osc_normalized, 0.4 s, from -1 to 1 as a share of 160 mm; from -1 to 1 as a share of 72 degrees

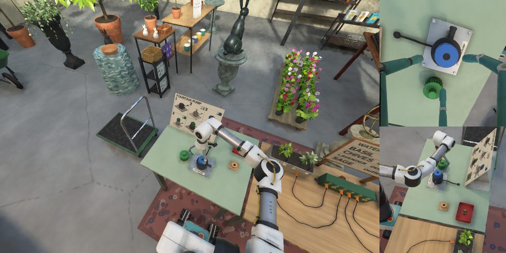R 479 160 138, 0 0 -100, -97 25 0, 90, tips 0 -51 200, 45 26 199, -44 26 199. Base. Camera 27 26 1107, 54 25 -80, 43 -90 0

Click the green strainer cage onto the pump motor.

[0.008, 0.510, -0.020, 0.000, 0.000, 0.000, -0.03, 0.000, 0.000, 0.000, 0.000, 0.000, 0.000, 0.000, 0.000, 0.000, 0.000, 0.000, 0.000]
